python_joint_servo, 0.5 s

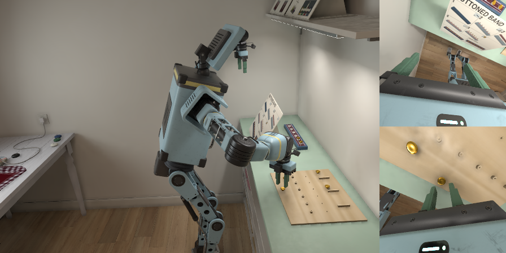R joints 66 80 -68 121 -107 76 7, 352 -399 854, -1 0 -100, 57 -82 -1, 31. L joints 148 62 -92 107 118 -115 51, 380 338 1248, 0 0 -100, 0 -100 0, 110. Torso joints 462. Base. Camera -134 -1561 1670, 7 92 -37, 99 -11 -10
right.servo_j([1.150, 1.391, -1.195, 2.107, -1.872, 1.320, 0.125])
right.gripper.move(0.031)
left.servo_j([2.590, 1.082, -1.601, 1.864, 2.065, -2.008, 0.887])
left.gripper.move(0.110)
torso.move(0.462)
base.move(0.000, 0.000, 0.000)

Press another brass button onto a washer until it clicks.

right.servo_j([1.117, 1.333, -1.215, 2.051, -1.924, 1.288, 0.132])
left.servo_j([2.591, 1.083, -1.600, 1.866, 2.066, -2.008, 0.888])
